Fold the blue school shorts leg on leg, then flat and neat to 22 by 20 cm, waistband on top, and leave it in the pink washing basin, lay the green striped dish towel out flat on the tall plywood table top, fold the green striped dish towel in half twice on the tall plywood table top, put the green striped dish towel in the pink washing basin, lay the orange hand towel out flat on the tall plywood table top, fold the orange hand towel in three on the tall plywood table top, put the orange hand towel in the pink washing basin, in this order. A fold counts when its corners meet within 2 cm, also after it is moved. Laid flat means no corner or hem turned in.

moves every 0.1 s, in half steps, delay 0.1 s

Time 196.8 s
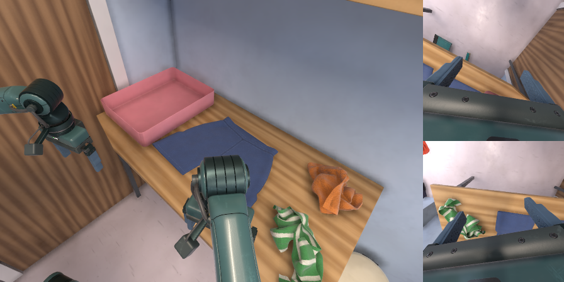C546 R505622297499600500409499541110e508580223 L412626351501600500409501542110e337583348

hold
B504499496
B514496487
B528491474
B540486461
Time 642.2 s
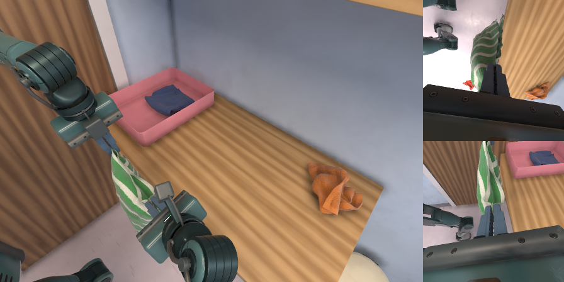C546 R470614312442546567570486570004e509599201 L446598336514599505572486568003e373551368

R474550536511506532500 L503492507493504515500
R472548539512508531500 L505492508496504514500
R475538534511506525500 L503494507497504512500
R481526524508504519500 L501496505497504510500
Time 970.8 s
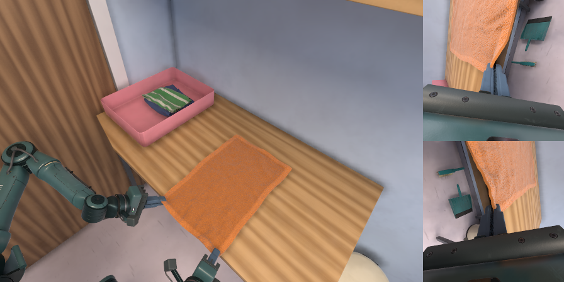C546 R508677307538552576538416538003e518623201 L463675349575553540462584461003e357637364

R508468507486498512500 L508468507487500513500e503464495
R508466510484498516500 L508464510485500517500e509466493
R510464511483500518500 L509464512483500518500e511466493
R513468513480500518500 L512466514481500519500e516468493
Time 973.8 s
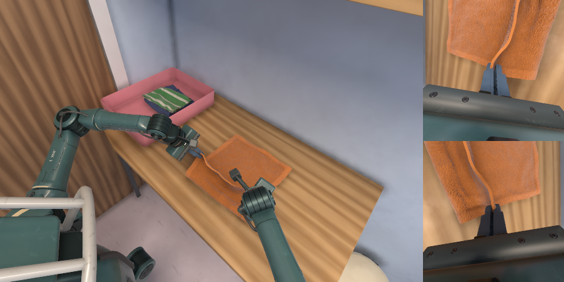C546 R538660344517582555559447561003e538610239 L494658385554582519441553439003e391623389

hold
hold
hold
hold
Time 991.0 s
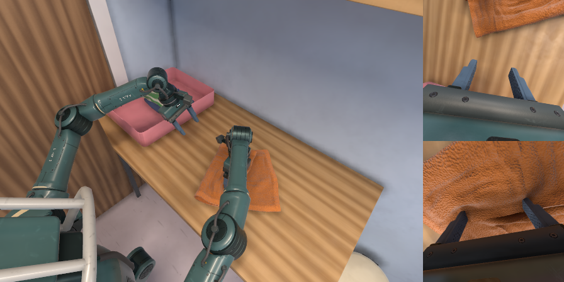C546 R526678373500600500560500580103e510629300 L484643406543591499434531432061e392621388

R500508500500520500500
R499508502500514500500
R499508502499510502500
hold
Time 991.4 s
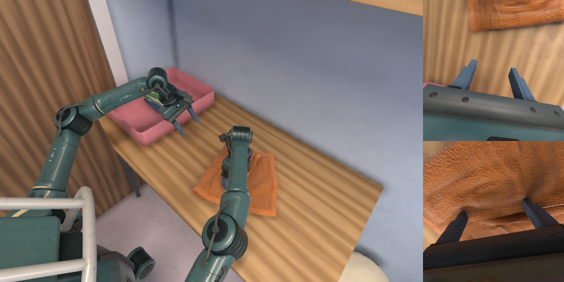C546 R526678373500600500569500573103e509629300 L484643406543591499434531432061e393621388

hold
hold
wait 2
R500508500500500500500
R499508502
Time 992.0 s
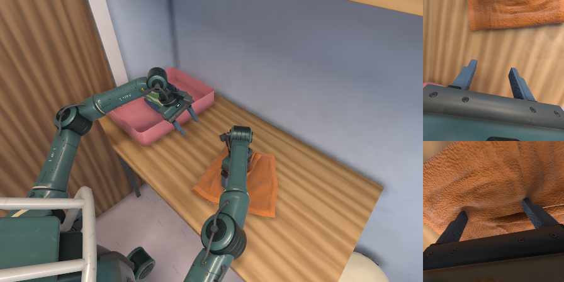C546 R526678373500600500569500572103e509629300 L484643406543591499434531432061e392621388

R496508502500496500500
R493508503500492500500
R493508503500488500500
R492508502499486502500
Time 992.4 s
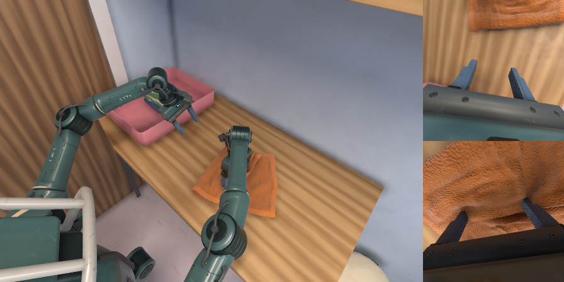C546 R525678373501600500566499575103e509629300 L484643406543591499434531432061e393621388

R490508501499484502500
R490508501500482500500
R489508503500480500500
R487508502499480502500
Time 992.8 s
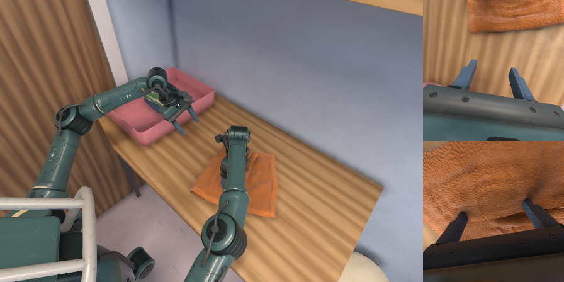C546 R524678374500600500556499583103e509629300 L484643406543591499434531432061e392621388

R488508500499478502500
R488508500500478500500
R490508501500480500500
R490508501498480499500
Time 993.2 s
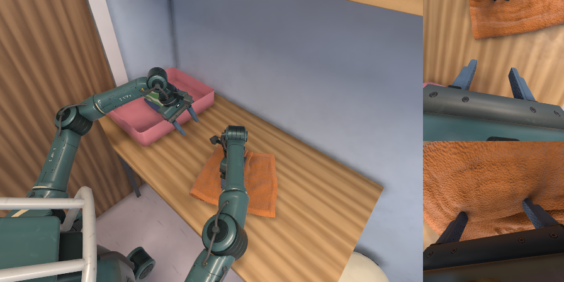C546 R522678374500600501544499590103e510628299 L484643406543591499434531432061e392621388

R490508501497480501500
R487508502499478502500
R487508502499478502500
R488508500500480500500
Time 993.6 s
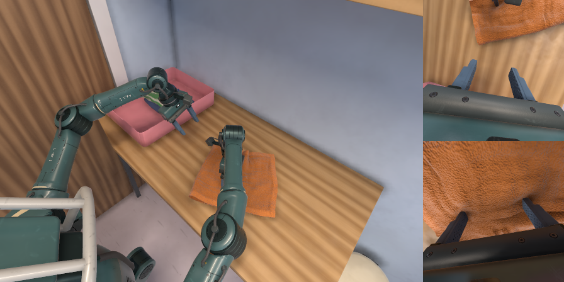C546 R520678374500600500531500595103e509628300 L484643406542591499433531432061e393621388

R488508500500480500500
R490508501499480502500
R490508501499482502500
R492508502500486500500
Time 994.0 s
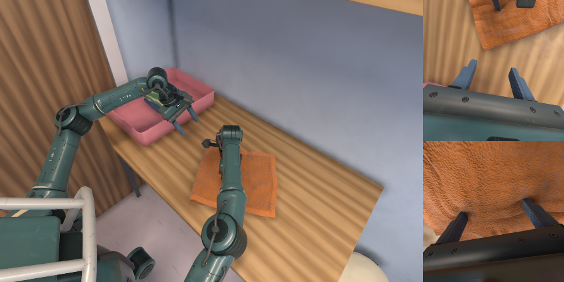C546 R518678374500600500518500598103e509628300 L484643406543591499434531432061e392621388

R493508500500488500500
R495508501499490502500
hold
R497508501
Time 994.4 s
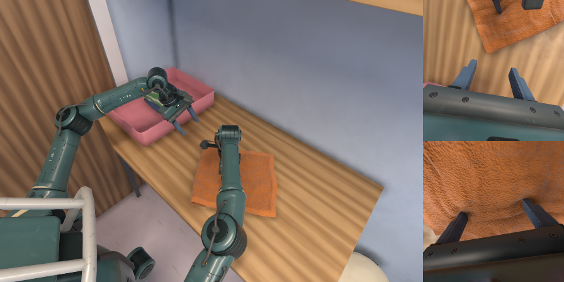C546 R517678374500600500513500599103e509628300 L484643406543591499434531432061e392621388

R497508501500498500500
hold
hold
hold
R501490498
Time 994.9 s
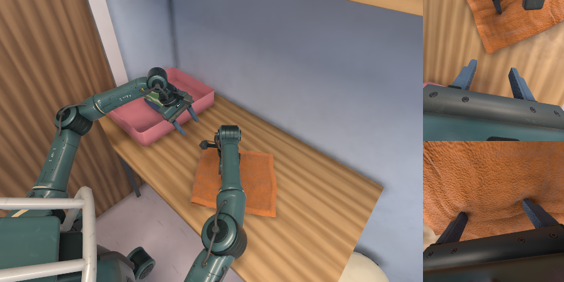C546 R517678374500600500512500599103e509628300 L484643406543591499434531432061e392621388

R502478497
R508470491500500507500
R516468484500502512500
R530472474501502514500
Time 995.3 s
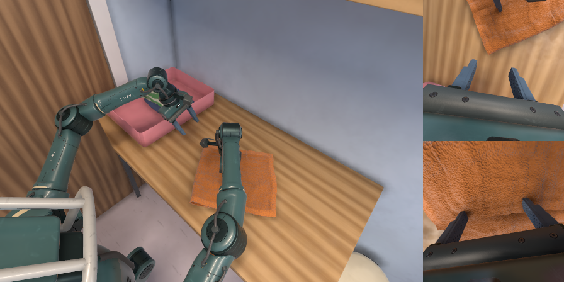C546 R518673373497600500512500599103e510626298 L484643406542591499434531432061e392621388

R538476464502502513500
R540484461502502513500
R535492465501502510500
R522498478
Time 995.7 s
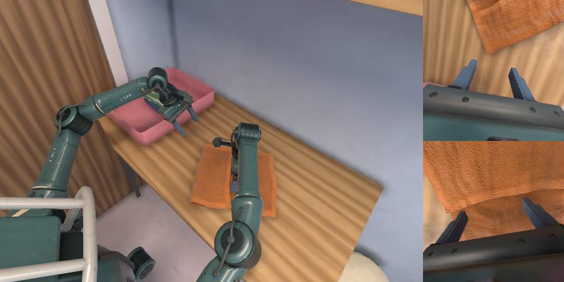C546 R526669366488599502514500599103e519624291 L484643406543591499433531432061e392621388

R507500492501500503500
hold
hold
hold
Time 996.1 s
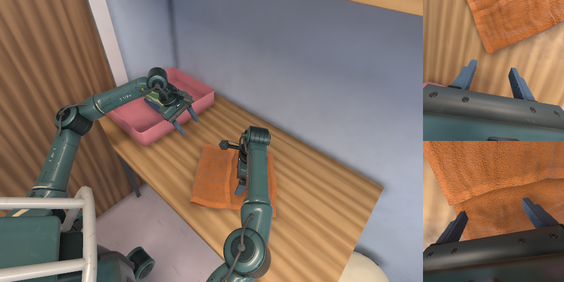C546 R528669364486599502514500599103e521624290 L484643406542591499433531432061e392621388

R500500500
B504500500
B517499500
B533498500
B543498500
B541498499
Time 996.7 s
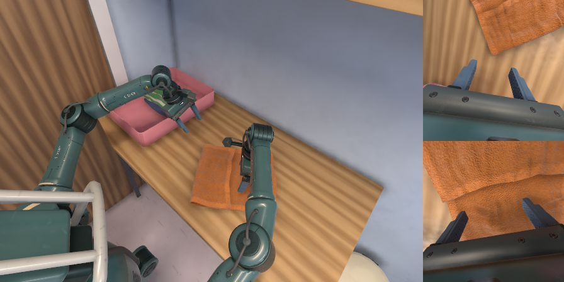C546 R534668370486599502514500599103e529624297 L490643412543590499434531432061e401621396

B530498499
hold
hold
hold
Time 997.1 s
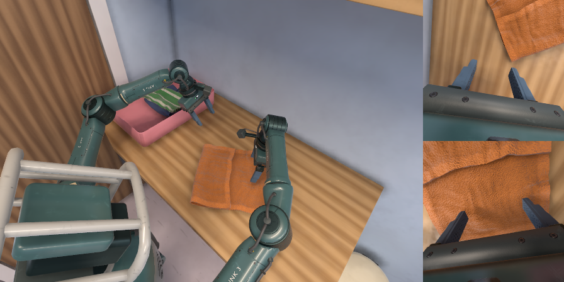C546 R543669377486599502514500599103e535624303 L499644419542591499433530432061e407621401

hold
hold
hold
R501500498 L498500487499498502500
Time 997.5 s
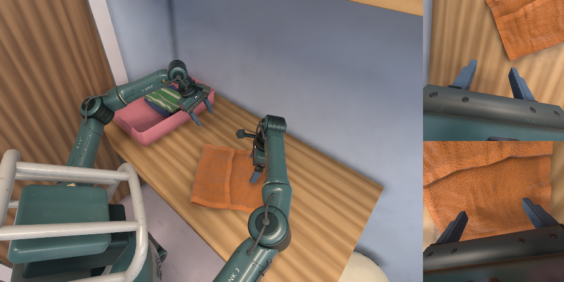C546 R542669376486599502514500599103e535624302 L498643419542591499433531432061e407621401

R505500496 L497502475498494503505
R509500493 L496504460496490502500
R512500491501500503500 L494506452495486504506
R513500489 L496508441494484506500
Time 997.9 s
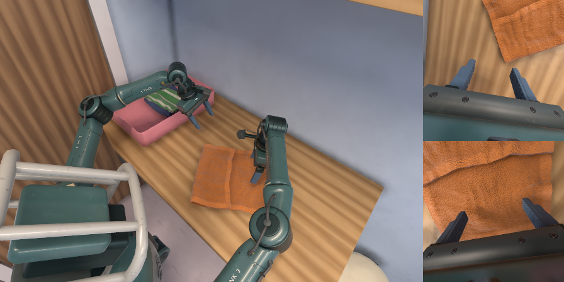C546 R543669375486599502514500599103e536624301 L497644413541591500437528428070e405620401

R514500488501502503500 L496512432491482507506
R514500488501502503500 L498518429490478508500
R514500488500500504500 L499522432490476508506
R513502489500500504500 L503526437490478508500
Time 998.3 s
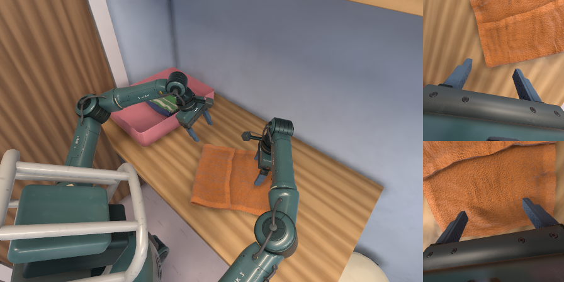C546 R546669373484599503515500599103e539625299 L496647399536593500447520418082e405619400

R513502489501502503500 L503528444490478508506
R511502490501502503500 L506530448490476508500
R510500492501500503500 L508532451490476508506e520488493
R509502493501500503500 L509534458490478508500
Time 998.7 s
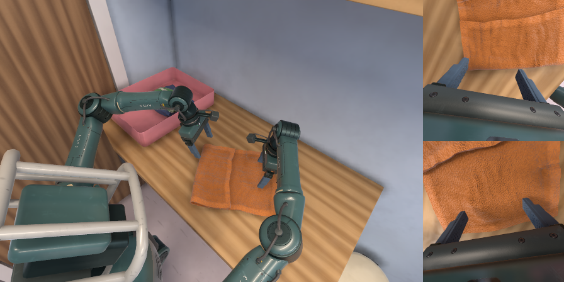C546 R548669371481598503516500599103e541625297 L497653387530595499461512409094e409617399

R508502495501502503500 L513534463490478508506
R505502496501502503500 L514538469490478508500
R504504498501500503500 L515540472491478507503
R501506498501500503500 L515540479494482506500
